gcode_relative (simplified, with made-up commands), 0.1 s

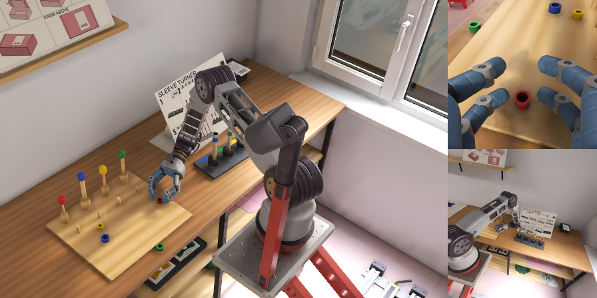R 740 37 48, -25 88 -40, 96 27 0, 30, tips 18 -23 147, 18 23 147, -18 23 147, -18 -23 146. Base. Camera -217 962 1425, 45 -61 -65, -77 -64 6

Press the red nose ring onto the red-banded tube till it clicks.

G91 G1 X-0.1 Y-0.2 Z-2.5 A0.0 B0.0 C0.0 S30.5
